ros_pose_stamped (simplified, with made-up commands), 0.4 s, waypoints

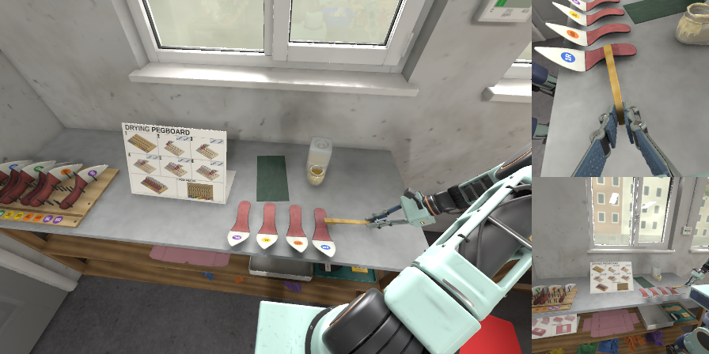R 440 -209 46, 5 67 -75, 100 3 9, 13. Base. Head 6 49. Camera -2 141 763, 66 7 -75, 10 -99 0
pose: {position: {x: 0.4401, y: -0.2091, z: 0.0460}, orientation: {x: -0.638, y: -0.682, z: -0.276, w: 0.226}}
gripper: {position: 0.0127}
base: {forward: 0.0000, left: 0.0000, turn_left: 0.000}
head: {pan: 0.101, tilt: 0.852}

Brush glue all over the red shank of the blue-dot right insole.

pose: {position: {x: 0.4394, y: -0.1581, z: 0.0459}, orientation: {x: -0.639, y: -0.683, z: -0.274, w: 0.223}}
gripper: {position: 0.0092}
base: {forward: 0.0000, left: 0.0002, turn_left: 0.000}
head: {pan: 0.098, tilt: 0.850}
